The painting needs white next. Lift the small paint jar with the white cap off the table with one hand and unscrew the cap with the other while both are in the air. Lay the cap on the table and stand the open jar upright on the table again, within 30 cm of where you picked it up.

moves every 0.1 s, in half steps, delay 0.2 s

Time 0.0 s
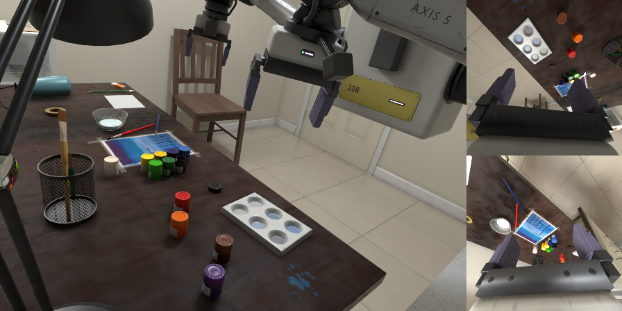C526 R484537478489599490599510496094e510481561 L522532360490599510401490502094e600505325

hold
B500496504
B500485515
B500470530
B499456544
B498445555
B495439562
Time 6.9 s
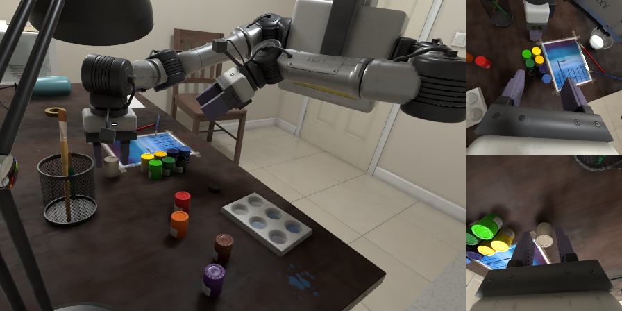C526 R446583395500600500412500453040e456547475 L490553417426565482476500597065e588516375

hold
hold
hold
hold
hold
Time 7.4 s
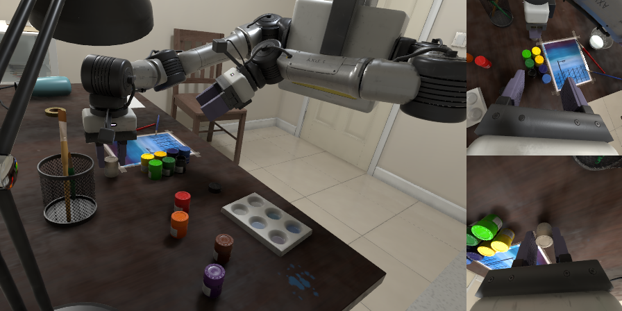C526 R446583395500600500411500454029e456547475 L490553417426565482476500597065e588516375

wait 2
R500486500 L494498499498498508485
R500468500 L486496496495498516500e500510500
R500442500 L475494492493496524500
R500422500 L466492487490496532500
R505400503 L458490484489496538500
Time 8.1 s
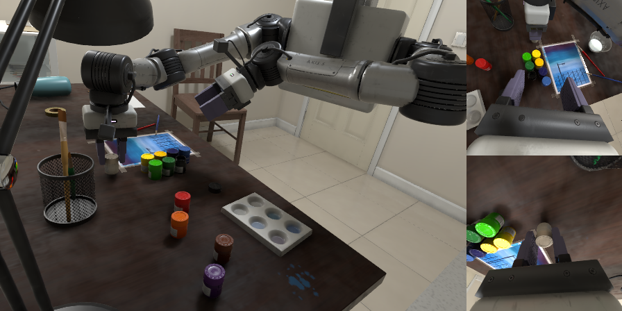C526 R446580395500600500411500454028e456546475 L488553417423560480475500597065e587517375

R511392509500498500500e480438498 L452488483488496539500
R527394521500494500500e470424515 L450488482487494541500
R542404535500490500500e466424529 L450488482487494541500
R553424543500484500500e470434535 L455490485488496539500
R558446544501480498500e475442534 L465492488489496538500
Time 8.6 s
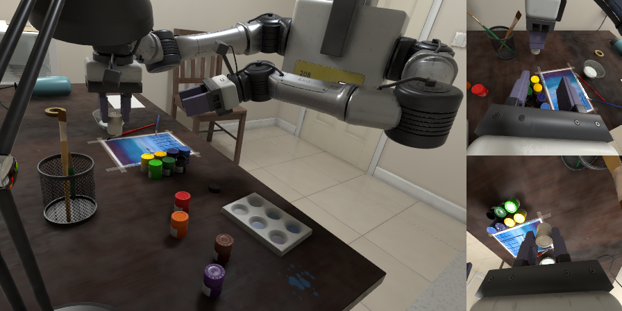C526 R449556397500600500412500452028e452533476 L477550412409531472471501596050e585530378

R547466535501482498500e482456531 L477494491491496530500
R532478524501486498500e489466519 L485496494495498520500
R516488512e494478510 L491496495
L497500498498500503500
hold
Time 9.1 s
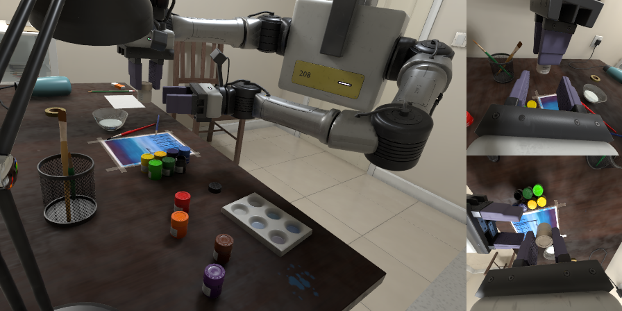C526 R460542406500600500420500440028e446519483 L469548410405502468468500595050e583542383

hold
L489500496500500500489
L476500490
L462498486e476492513
L455498485e471490518
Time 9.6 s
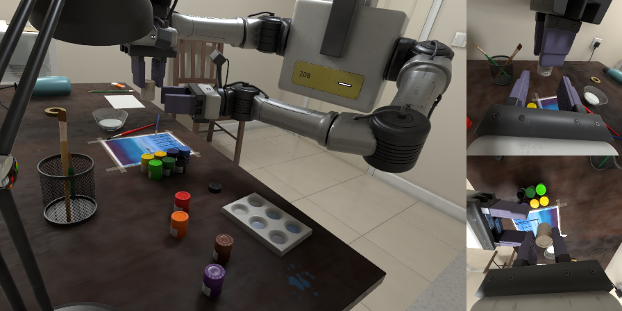C526 R461541407500600500420500440028e446518484 L468548409405500468468500595050e582543383

L460500485e474492517
L471500490e481494512
L487500495
hold
hold
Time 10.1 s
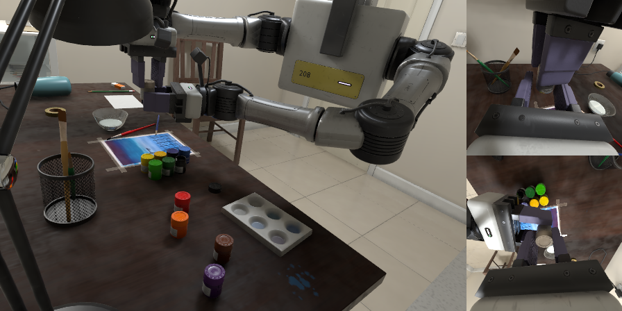C526 R461541407500600500420500440028e446518484 L458548406405500467467500595039e576542387

L500500500500500500461
R500500500
L498500499
hold
hold
hold
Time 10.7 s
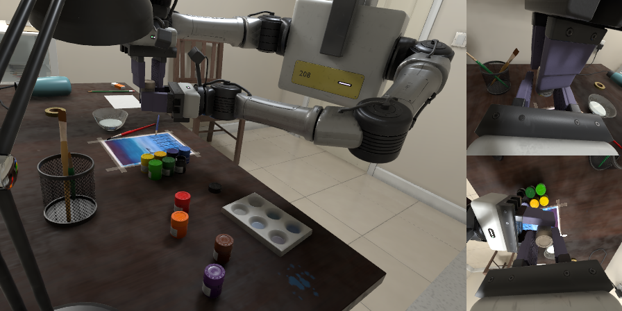C526 R461541407500600500420500440028e446518484 L458548406405500468468500595033e576541387

hold
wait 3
R500500500500474500500e497478505 L500500500500502500500
R500500500500444500500e495458509 L499500502500506500500e501498498
R499500502502414501500 L498500503500512500500e507496492
R500500500502394501500 L500500504500518500500
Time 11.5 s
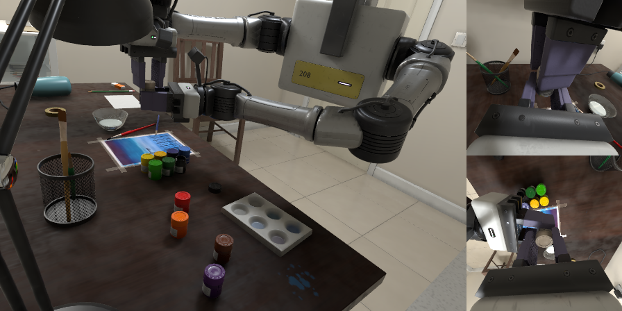C526 R461542407500600500423500436028e445516484 L458548405406500467467500594027e576541387

R503498499500384500500 L501500503500522500500
R503498499500384500500 L502500501500520500500
R500500500500386500500e500494500 L499500502500518500500
R499498502500388500500 L498500503500518500500
R499498502500388500500 L498500503500518500500
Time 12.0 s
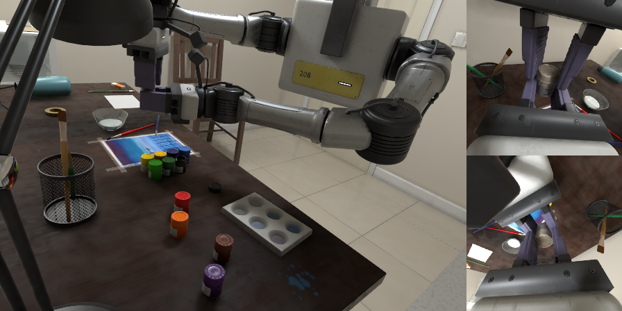C526 R461541407500600500502500400028e445513485 L458548406402500480480500598027e579541385

R500500500500386500500 L501500503500518500500
R501500498500386500500 L501500503500518500500
R501500498500388500500 L499500502500518500500
R500500500500388500500 L499500502502518501500
R500500500500386500500 L500500504500518500500
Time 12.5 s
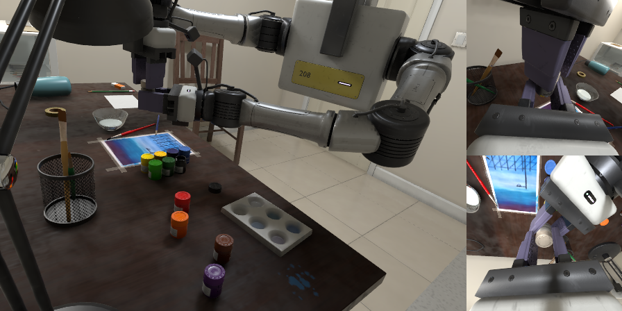C526 R461541407500600500586500449028e445512485 L457548407400500496496500600027e581541383

R500498500500386500500 L500500504500518500500
R500498500500388500500 L501498503500518500500
R500500500500388500500 L501500503500518500500
R500500500500386500500 L499500502500518500500
R500500500500386500500 L499500502500518500500
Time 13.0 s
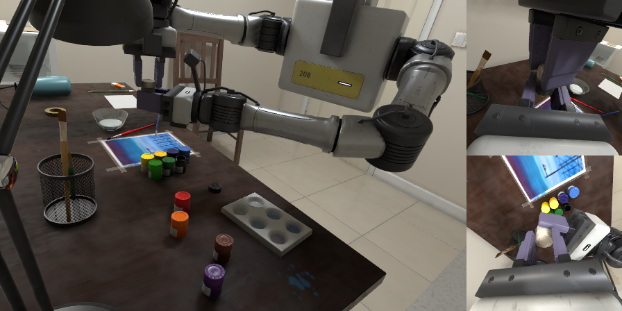C526 R461541407500600500589500545028e445513485 L457548407401500513513500599027e583543383

R500498500501388498500 L501500503500518500500
R500500500501388498500e500494500 L501500503500518500500
R500500500500386500500 L501500503500518500500
R500498500500386500500 L501500503500518500500
R500500500500386500500 L501500503500518500500e494516510
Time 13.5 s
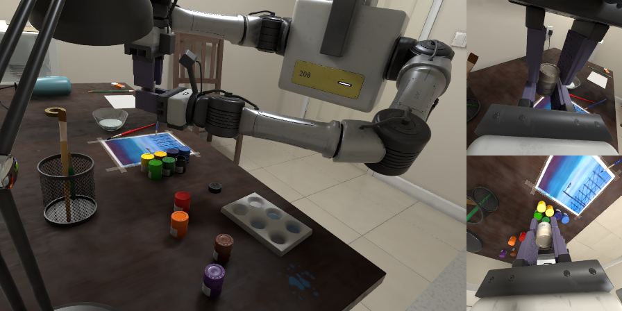C526 R461541407500600500509500600028e445513485 L458548408404500529529500596027e583546384

R500500500500386500500 L501500503500518500500
R500500500502388501500 L501500503500518500500
R500498500502388501500 L499500502500516500500
R500500500500390500500 L500500500500516500500
R500500500500406500500 L502500501500512500500
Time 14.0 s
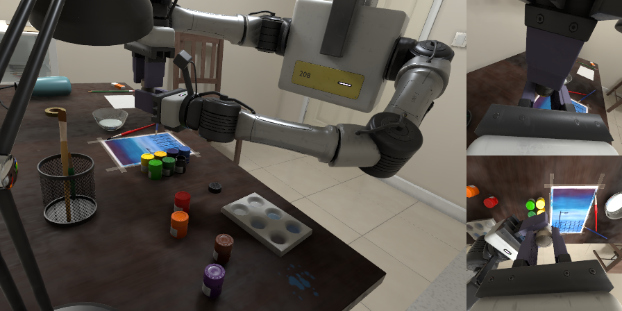C526 R461541407500600500420500560028e445512485 L458548409410500544544500590027e581548386

R500498500500428500500 L502500501500508500500
R500494500500460500500 L500500500500504500500
R500492500500484500500
R500494500
hold
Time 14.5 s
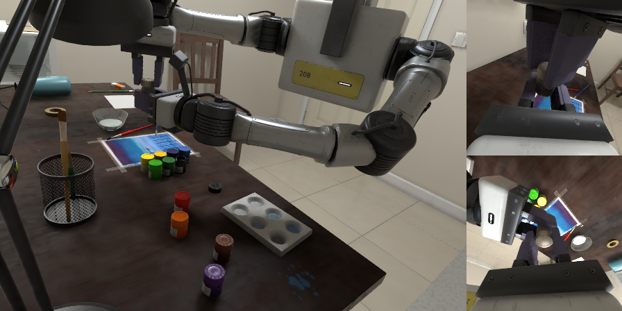C526 R461540407500600500400500492028e445513485 L458548409415500553553500585027e579548388

hold
R500488500
R494476499500502500500
R468476495500508500500
R441490493500514500500
